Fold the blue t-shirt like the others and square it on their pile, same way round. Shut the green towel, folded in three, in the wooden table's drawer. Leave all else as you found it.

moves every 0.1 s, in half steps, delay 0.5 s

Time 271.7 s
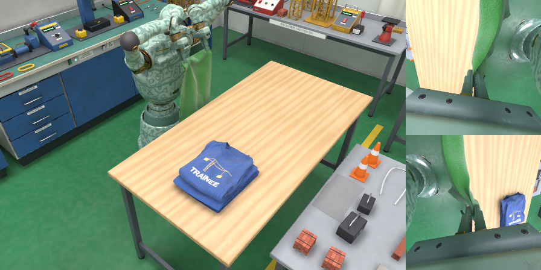C541 R472734673528593476578463450007e411682629 L503735711529593476435538566006e533682780

R515544485506502506500 L515544485506500506500e532534471
R517554482506500506500 L517554482506500506500e532536471
R519560481507500508500 L519558481507500508500
R523562479507500508500 L523560479507500508500
R526560477506502506500 L526560477506500506500
R528560476505502504500 L526560477503500505500
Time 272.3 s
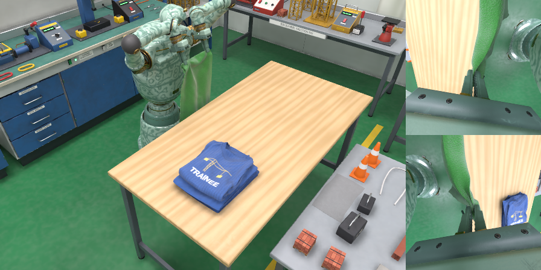C541 R473740671527594478578465448007e416687624 L505740709526594478435534568005e539687775

R528558476505500504500 L527558479503500505500
R528558476505500504500 L529558478503500505500
R530558475503500505500 L530560475505500504500
R531560474503500505500 L531558474505500504500
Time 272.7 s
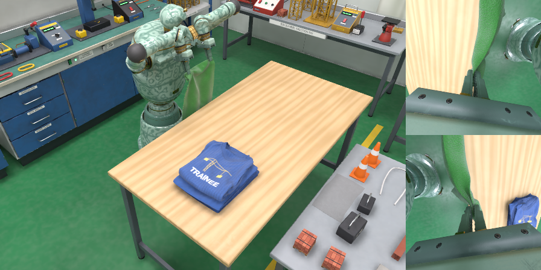C541 R478752667521596482580472447007e422696619 L509752705521596483433527569005e545696769

R533558473504500503500 L533556473503500505500
R534556470504500503500 L533556473502500504500
R534552470 L535554472502500504500
R536548469501500502500 L536548469
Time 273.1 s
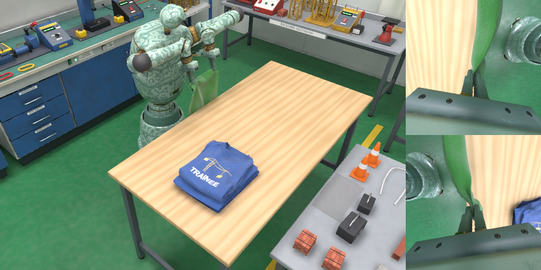C541 R485767661517597486581478446007e427706615 L516767699517597486432522570005e550707764

R537544468501500502500 L537544468501500502500
R539538467 L540538469
R543534465 L543534465
R544532463 L546532464499500498500
